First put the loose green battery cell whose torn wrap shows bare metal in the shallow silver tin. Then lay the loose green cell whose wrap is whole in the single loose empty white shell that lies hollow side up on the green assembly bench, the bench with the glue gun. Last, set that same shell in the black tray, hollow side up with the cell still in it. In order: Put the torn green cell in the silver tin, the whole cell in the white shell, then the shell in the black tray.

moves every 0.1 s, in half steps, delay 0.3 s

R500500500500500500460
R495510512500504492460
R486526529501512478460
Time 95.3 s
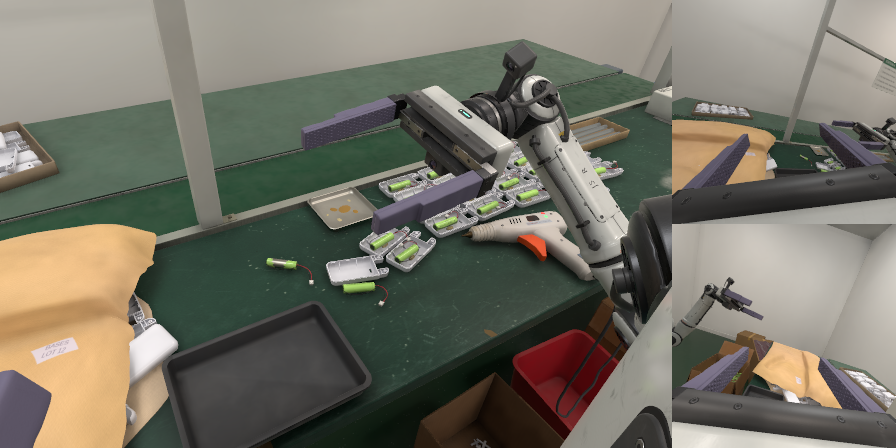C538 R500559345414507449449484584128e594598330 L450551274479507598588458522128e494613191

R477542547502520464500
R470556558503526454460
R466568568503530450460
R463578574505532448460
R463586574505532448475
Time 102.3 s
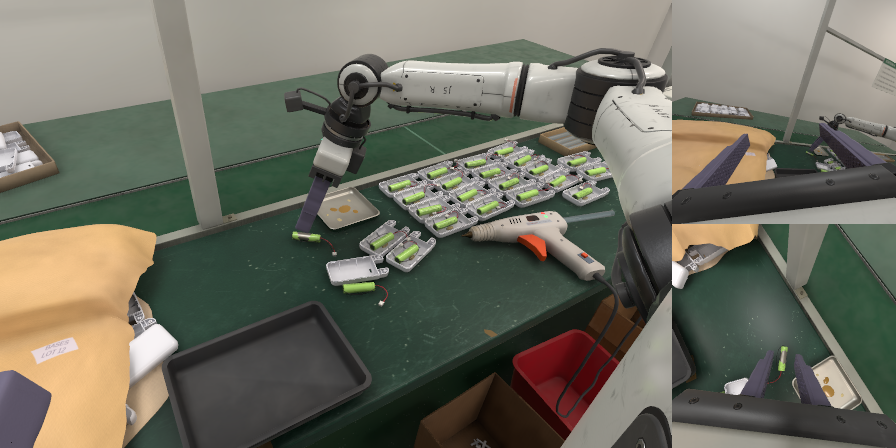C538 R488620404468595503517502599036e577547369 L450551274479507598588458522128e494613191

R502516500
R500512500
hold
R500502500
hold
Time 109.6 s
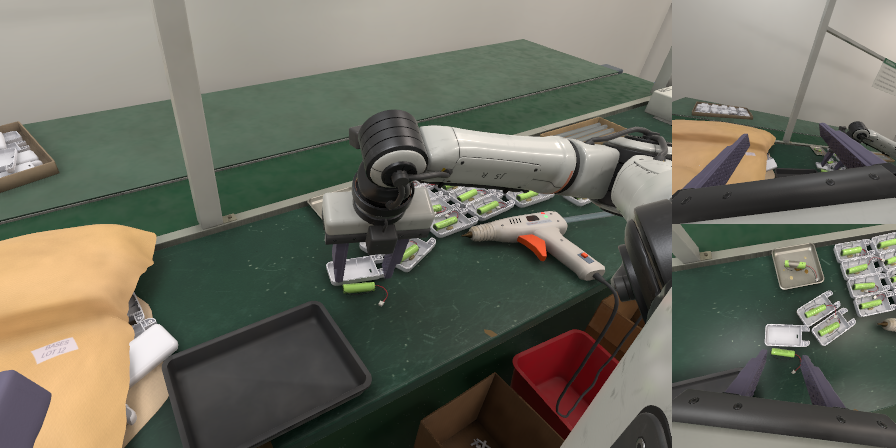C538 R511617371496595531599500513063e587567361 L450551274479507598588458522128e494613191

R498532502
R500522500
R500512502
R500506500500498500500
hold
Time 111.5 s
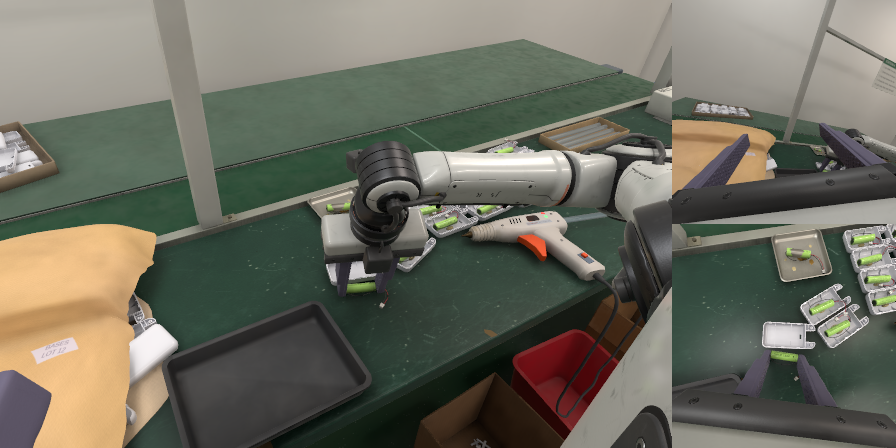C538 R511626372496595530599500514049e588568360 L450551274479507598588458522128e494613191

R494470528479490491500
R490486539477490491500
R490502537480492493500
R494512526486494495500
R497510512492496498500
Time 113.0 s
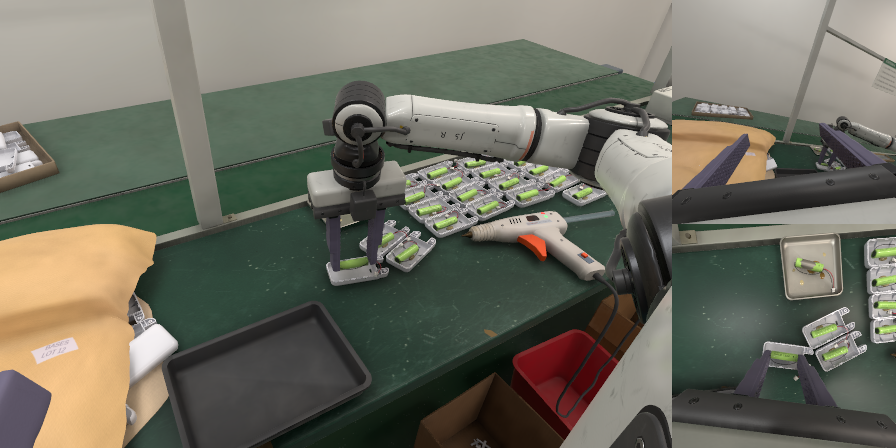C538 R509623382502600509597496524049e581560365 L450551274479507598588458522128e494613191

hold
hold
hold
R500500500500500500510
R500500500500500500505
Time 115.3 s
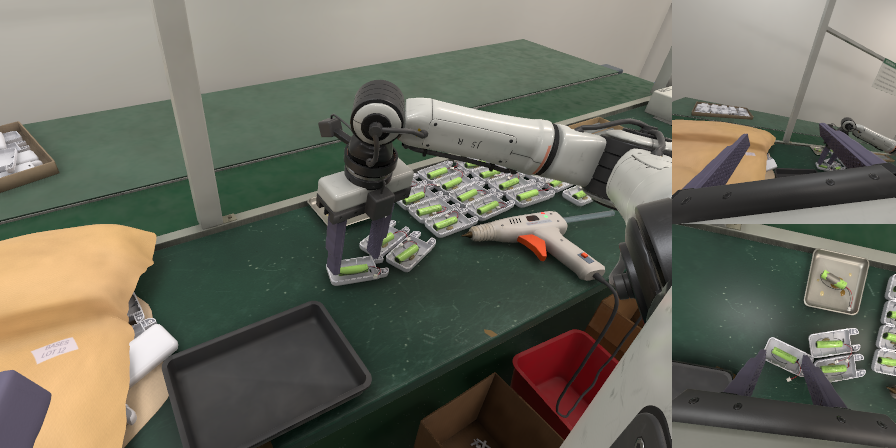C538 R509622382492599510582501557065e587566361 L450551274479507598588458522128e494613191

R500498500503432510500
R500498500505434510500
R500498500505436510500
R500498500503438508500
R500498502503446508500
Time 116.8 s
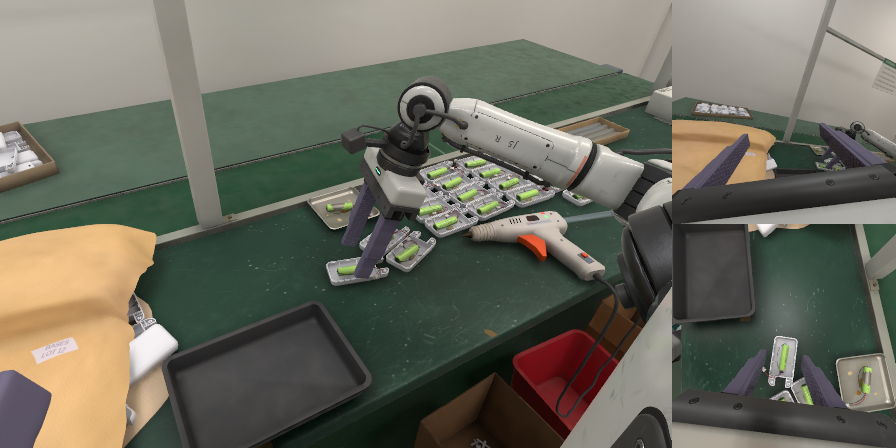C538 R508623382470595493476500597065e595571354 L450551274479507598588458522128e494613191

R500510500
R500504500
hold
R500500500500498500476
hold
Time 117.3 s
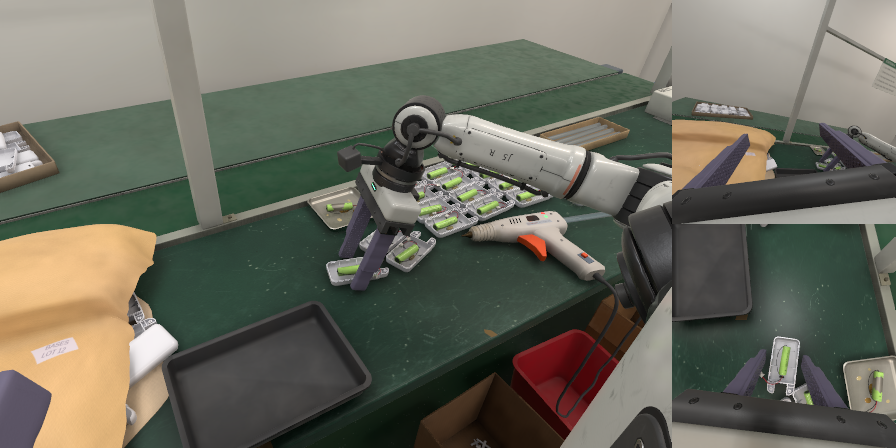C538 R508628382470595493476500597065e595572354 L450551274479507598588458522128e494613191

hold
hold
hold
hold
hold
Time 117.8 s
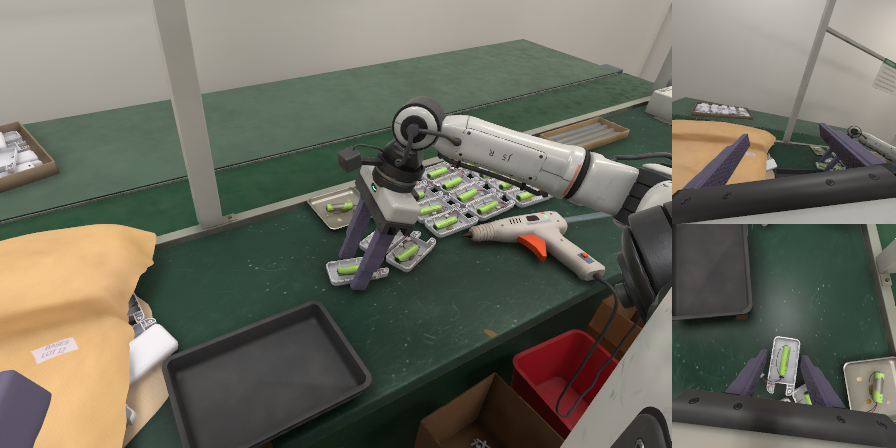C538 R508628382470595493476500597051e595572354 L450551274479507598588458522128e494613191

hold
R500482500
R498460496
R491444481
R482438463
R470448438
R457462415e485478519
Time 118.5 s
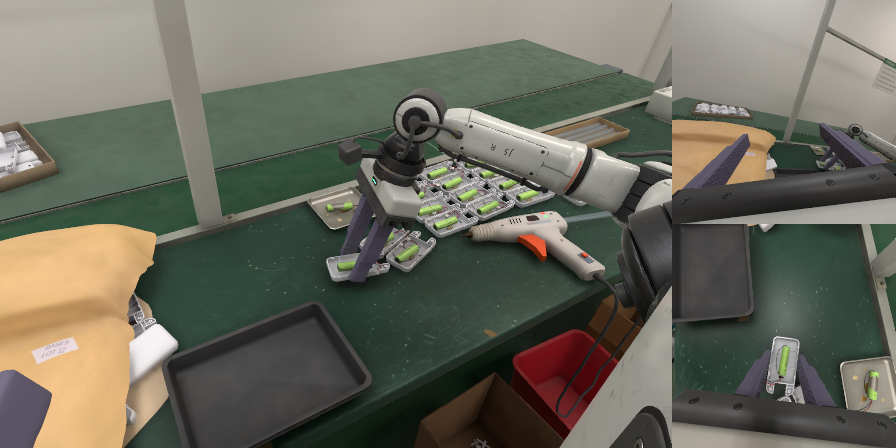C538 R508623382470595493476500597047e595571354 L450551274479507598588458522128e494613191

R452476403e478472525
R450488399e472468528
R448496399e462456534
R448502399e451440539
R454510407e441424538
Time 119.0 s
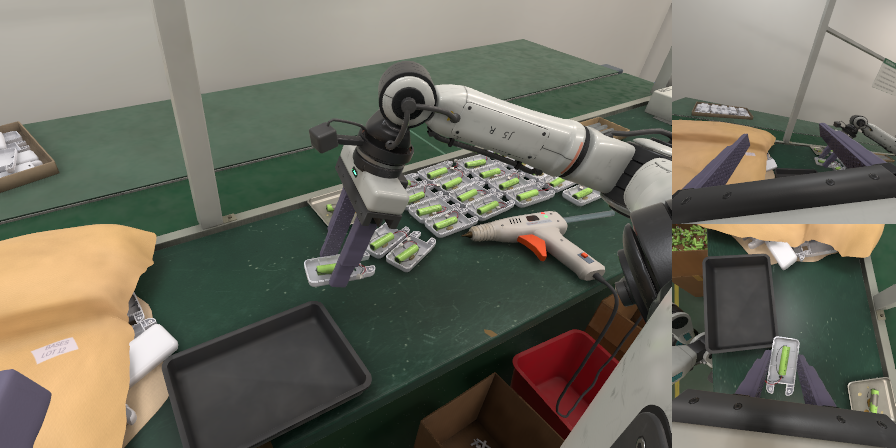C538 R499611364471595494476499597047e590566359 L450551274479507598588458522128e494613191

R459516419
R470522438
R481524459
R489518479
hold
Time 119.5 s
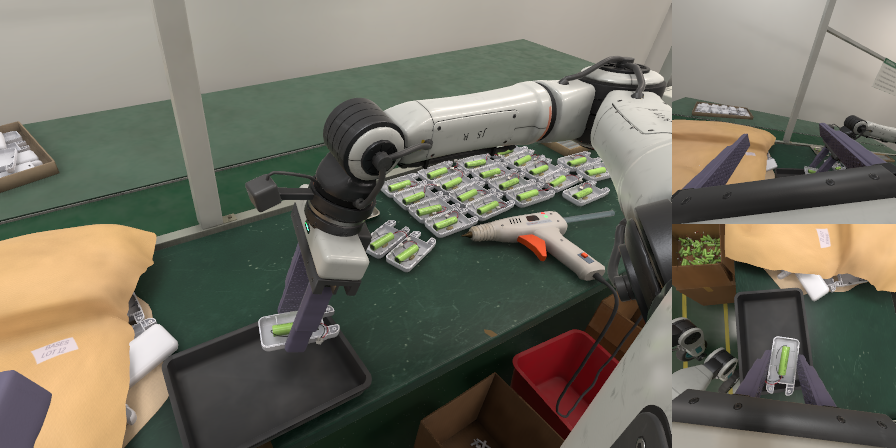C538 R486613338471596494476499597047e575546370 L450551274479507598588458522128e494613191

hold
hold
hold
R490520497
R482540495e454466503
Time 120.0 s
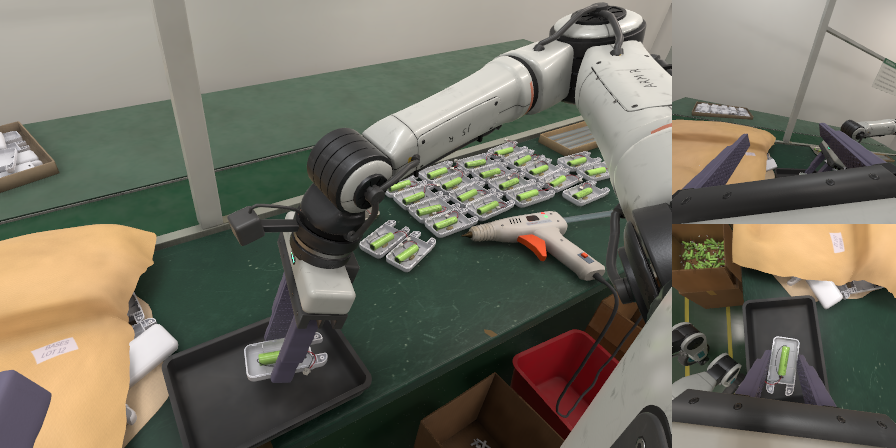C538 R483616332471595493476500597047e568536371 L450551274479507598588458522128e494613191

R488546495e460482502
R498538498e478494501
R500524500
R500514500
hold
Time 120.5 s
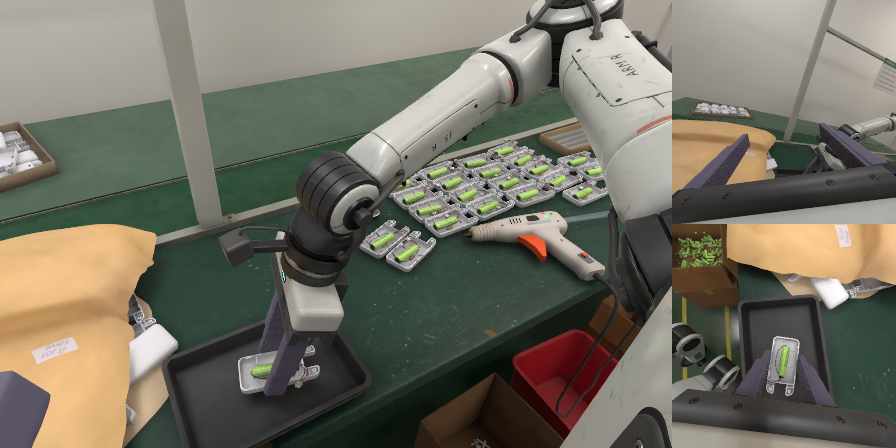C538 R481623332471595493476500597047e561531372 L450551274479507598588458522128e494613191

R500502500
hold
hold
R500502500500500500515
hold
hold
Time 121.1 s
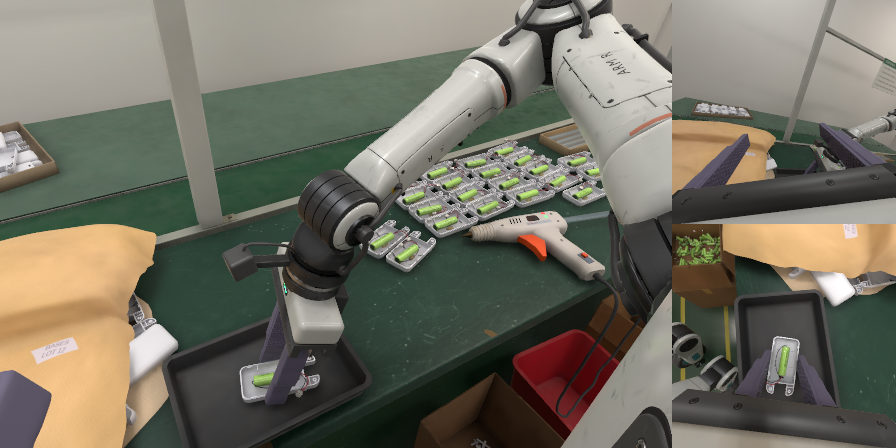C538 R481627332471595493476500597047e559530372 L450551274479507598588458522128e494613191

hold
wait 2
R500484500
R502456498
R508432497500500500528
R514420495
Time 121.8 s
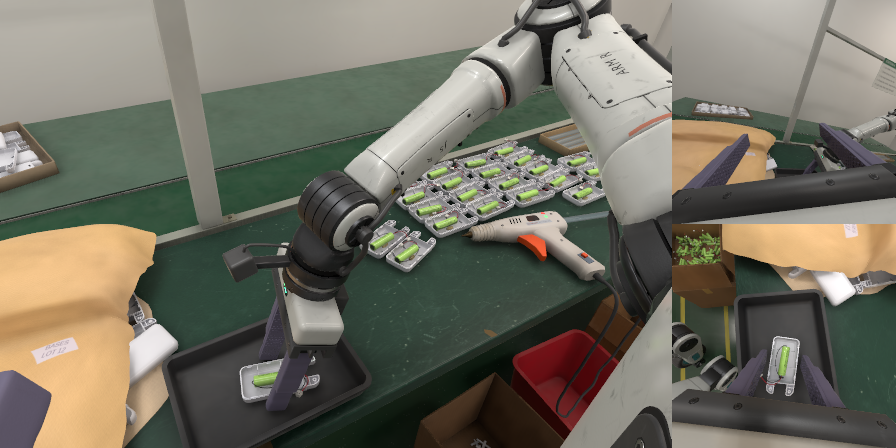C538 R481627332471595493476500597062e559530372 L450551274479507598588458522128e494613191

R525418490
R535420482
R541430481
R539448482
R527470488
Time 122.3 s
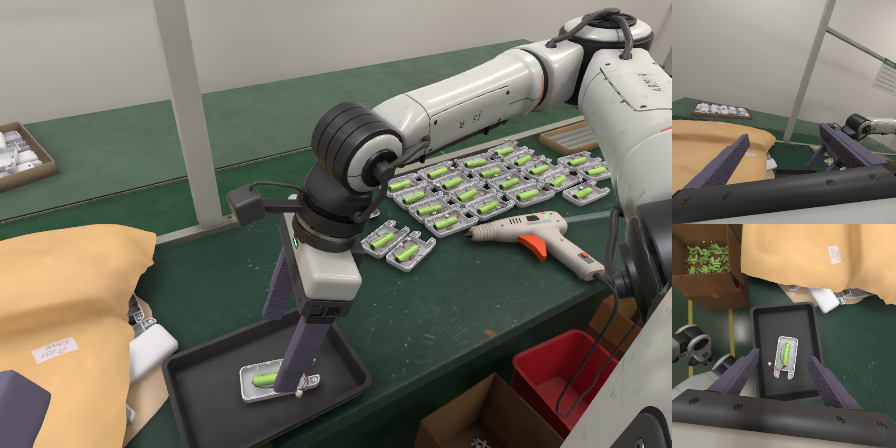C538 R485607330470595493476500597090e570537371 L450551274479507598588458521128e494613191

R512488495
hold
hold
hold
hold
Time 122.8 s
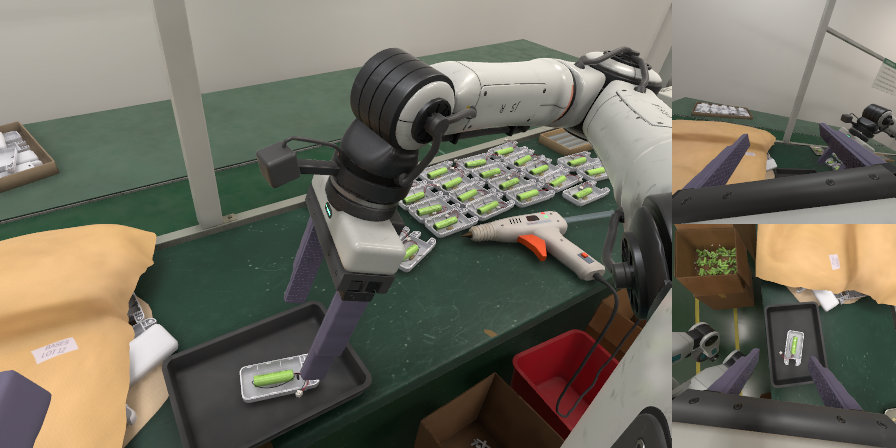C538 R492597326470595493476500597090e575547370 L450551274479507598588458522128e494613191

hold
hold
hold
hold
hold
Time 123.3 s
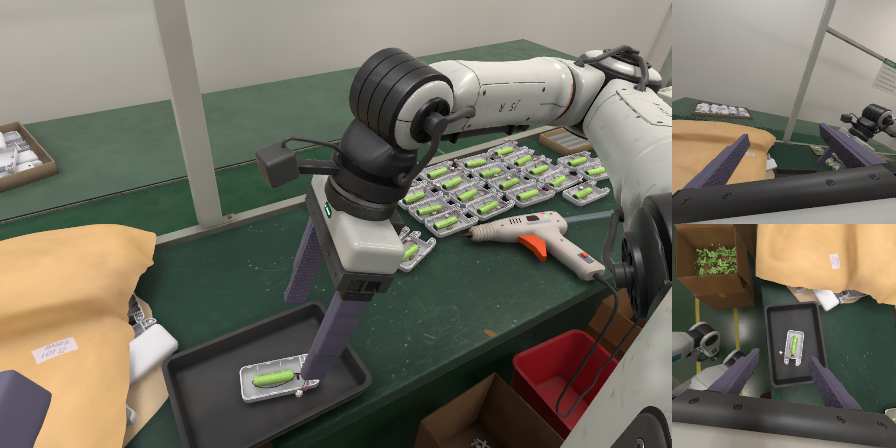C538 R492597326471595493476500597090e575546370 L450551274479507598588458522128e494613191

hold
hold
hold
hold
hold
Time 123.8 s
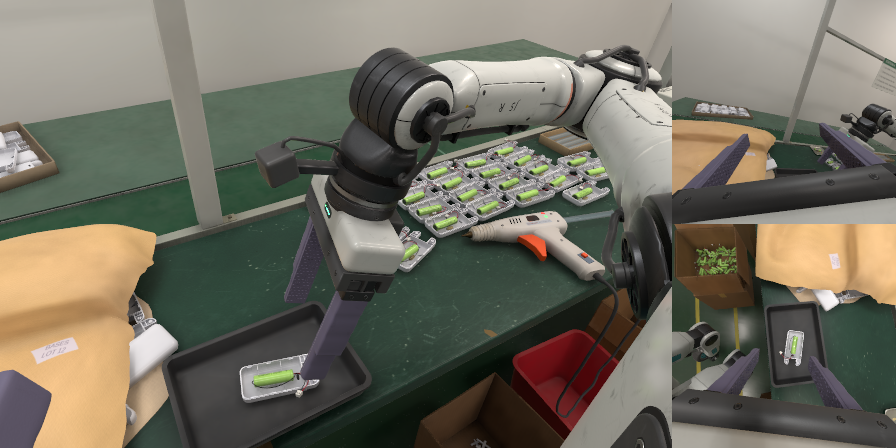C538 R492597326471595493476500597090e575546370 L450551274479507598588458522128e494613191

done
